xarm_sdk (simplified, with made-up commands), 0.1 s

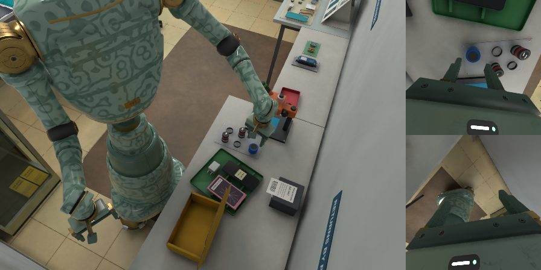R 365 -303 132, 0 0 -100, 0 -100 0, 110. L 419 385 96, 0 0 -100, -99 -15 0, 53. Base. Camera 813 -228 1093, -45 37 -81, 62 79 1
right.set_servo_cartesian([365.3, -302.8, 131.9, -180.0, 0.1, 0.0])
right.set_gripper_position(850)
left.set_servo_cartesian([419.2, 384.8, 96.4, 179.8, 0.0, -81.3])
left.set_gripper_position(408)
base.move(0.0, 0.0, 0.0)

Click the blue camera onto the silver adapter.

right.set_servo_cartesian([365.0, -302.7, 132.1, -180.0, 0.0, 0.0])
left.set_servo_cartesian([420.1, 382.0, 83.0, 180.3, 0.0, -80.8])
